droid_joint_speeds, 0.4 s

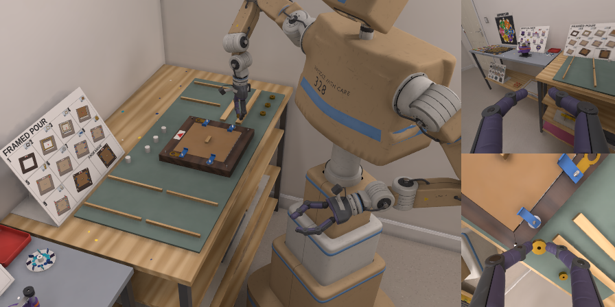R joints 49 101 -92 130 -50 -20 -147, 128 -481 888, 0 0 -100, -20 -98 0, 18, tips 0 -16 145, 0 19 146. L joints -34 27 -27 130 16 -15 95, 331 179 969, 91 -33 -27, -34 -94 0, 34, tips 0 25 146, 0 -25 146. Torso joints 589. Base. Camera 968 905 1937, -40 -69 -61, -87 50 1

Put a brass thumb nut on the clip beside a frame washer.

[-0.01, -0.16, 0.06, -0.12, -0.05, 0.00, -0.35, 0.97, 0.000, 0.000, 0.000, 0.000, 0.000, 0.000, 0.00, 0.00, 0.00, 0.00, 0.00, 0.00, 0.00, 0.73, 0.000, 0.000, 0.000, 0.000, 0.000, 0.000, 0.000, 0.000, 0.000, 0.000]
